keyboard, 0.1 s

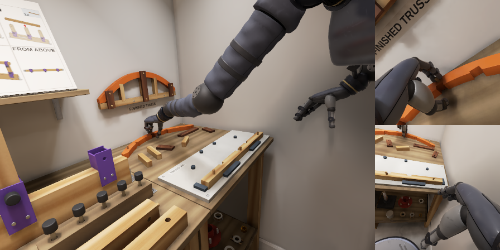R 444 196 632, -35 93 -15, -49 -4 87, 96, tips 15 -12 123, 21 106 124, 4 106 125, -13 107 122, -28 104 102. L -203 298 920, -26 94 22, 74 34 -59, 45, tips 16 -17 124, 24 -76 126, 6 -77 126, -10 -41 66, -22 -39 60. Camera 327, -2 28 96, 100 7 0

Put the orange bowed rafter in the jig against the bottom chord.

L> d6 s3 x1 thumb -1 0 0
